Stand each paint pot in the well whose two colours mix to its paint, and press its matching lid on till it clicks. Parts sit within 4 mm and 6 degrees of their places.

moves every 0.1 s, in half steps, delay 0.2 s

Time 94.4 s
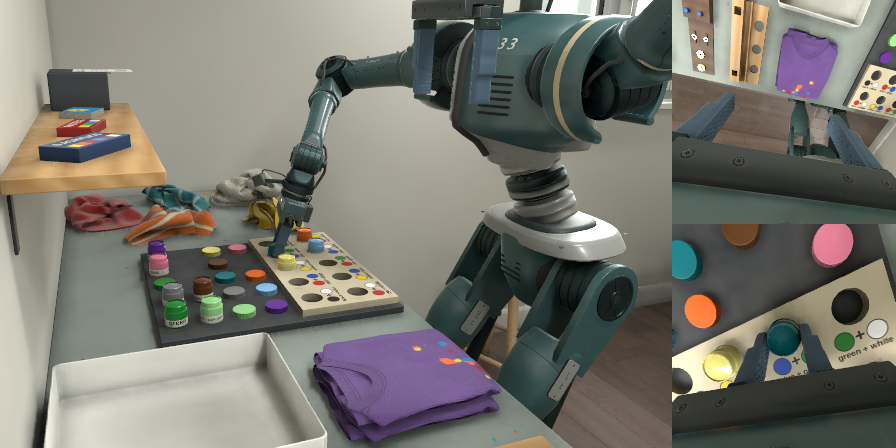C517 R469614564469595495483500599036e501523630 L532515425499600500463500593110e606465411

R500500500
hold
R500490500500500500508
R498474498
R483450493
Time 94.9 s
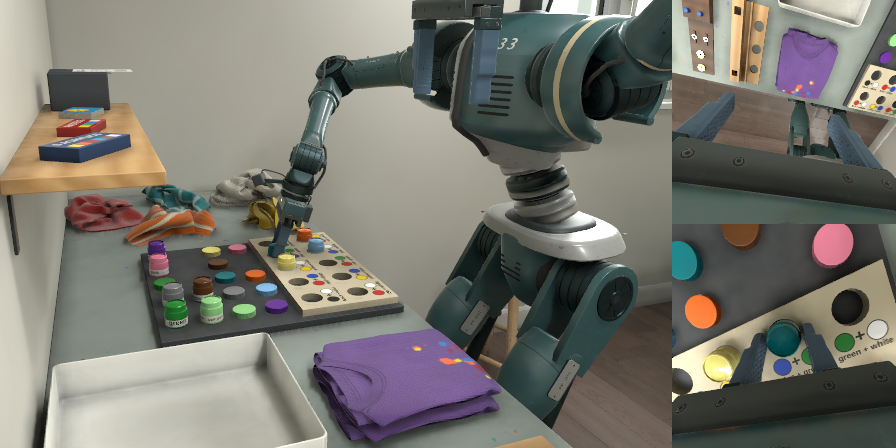C517 R469614564470595495483500599043e501523630 L532515425499600500463500593110e606465411

R463430487
R440428476
R419446468e467476466
R405466463
R399482459
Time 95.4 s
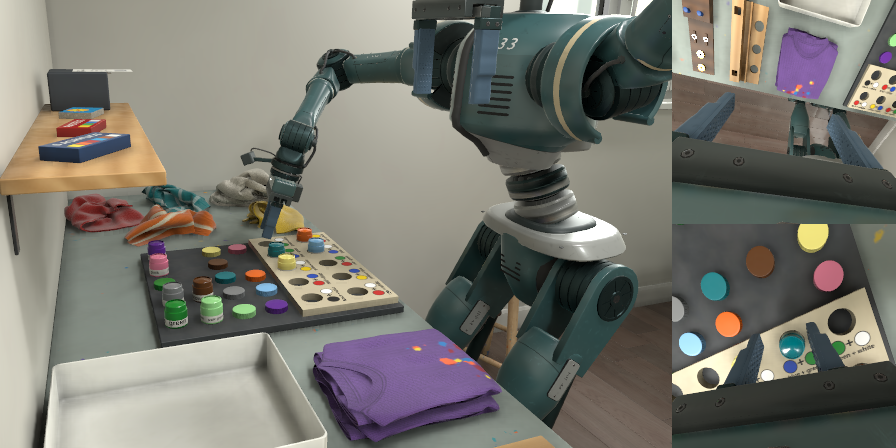C517 R461601561469595495483500599051e500518630 L532515425499600500463500593110e606465411

R399496459
R399504459
R399512459
R399520459
R407524465
